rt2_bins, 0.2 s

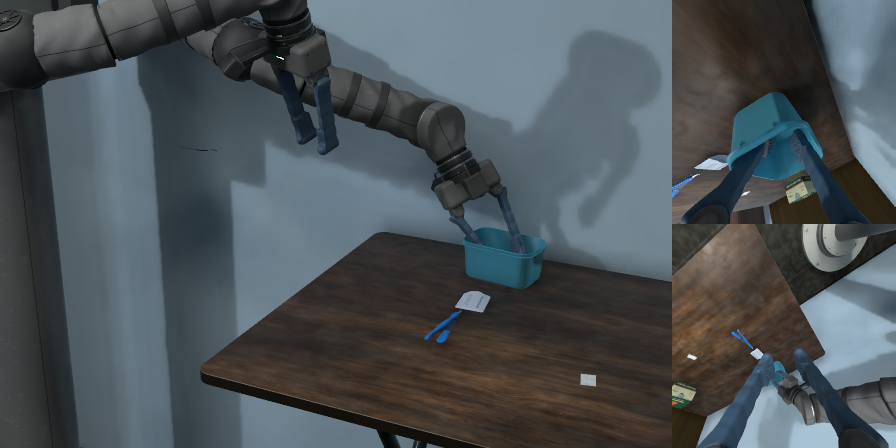R 632 71 285, -1 34 -94, -97 23 9, 32. L 788 382 32, 56 6 -83, 49 78 39, 23. Camera 1487 -1040 678, -56 75 -35, 80 59 0

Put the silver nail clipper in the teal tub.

0 128 128 128 128 128 128 190 128 128 135 128 128 128 208
